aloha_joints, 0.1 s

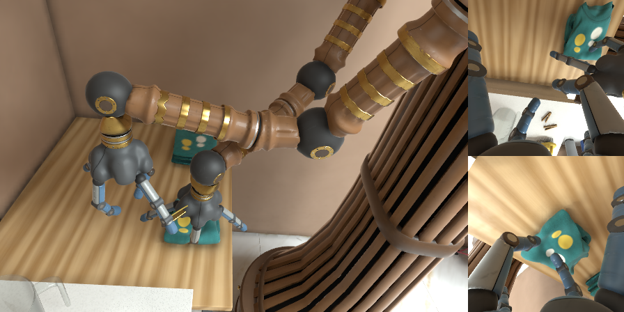R joints -32 18 -22 63 -4 -83 136, 505 134 84, 11 -15 -98, 13 -98 17, 36, tips 0 -28 179, 146 0 158, 0 28 178, -146 0 157. L joints -39 21 49 91 -17 -104 48, 654 226 261, 0 0 -100, -49 -87 0, 43, tips 0 31 179, 146 0 157, 0 -31 178, -146 0 157. Torso joints 710. Camera 415 692 827, 1 -77 -63, -99 -10 12
[-0.676, 0.375, 0.857, 1.580, -0.292, -1.820, 0.840, 0.22, 0.000, 0.031, 0.179, 0.146, 0.000, 0.157, 0.000, -0.031, 0.178, -0.146, 0.000, 0.157, -0.560, 0.314, -0.383, 1.104, -0.066, -1.452, 2.368, 0.19, 0.000, -0.028, 0.179, 0.146, 0.000, 0.158, 0.000, 0.028, 0.178, -0.146, 0.000, 0.157, 0.710]

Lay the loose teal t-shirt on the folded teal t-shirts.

[-0.677, 0.374, 0.857, 1.581, -0.291, -1.820, 0.840, 0.22, 0.000, 0.031, 0.179, 0.145, 0.000, 0.158, 0.000, -0.030, 0.178, -0.145, 0.000, 0.158, -0.555, 0.261, -0.397, 1.185, -0.125, -1.442, 2.389, 0.19, 0.000, -0.028, 0.179, 0.146, 0.000, 0.157, 0.000, 0.027, 0.178, -0.146, 0.000, 0.158, 0.711]
